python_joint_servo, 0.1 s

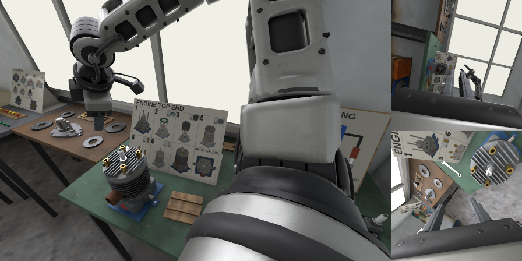R joints -20 147 21 114 -73 40 172, 495 -253 329, 55 -3 -84, -73 48 -50, 60. L joints 14 46 -2 84 -47 72 9, 480 269 220, 35 -93 0, 0 0 100, 13. Torso joints 484. Base. Head -60 34. Camera 84 -77 525, 41 -72 -57, -87 -50 0
right.servo_j([-0.347, 2.559, 0.358, 1.994, -1.281, 0.698, 3.007])
right.gripper.move(0.060)
left.servo_j([0.248, 0.801, -0.037, 1.467, -0.828, 1.261, 0.154])
left.gripper.move(0.013)
torso.move(0.484)
base.move(0.000, 0.000, 0.000)
head.move(-1.051, 0.601)

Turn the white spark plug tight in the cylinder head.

right.servo_j([-0.339, 2.561, 0.346, 1.995, -1.289, 0.688, 3.007])
head.move(-1.049, 0.601)
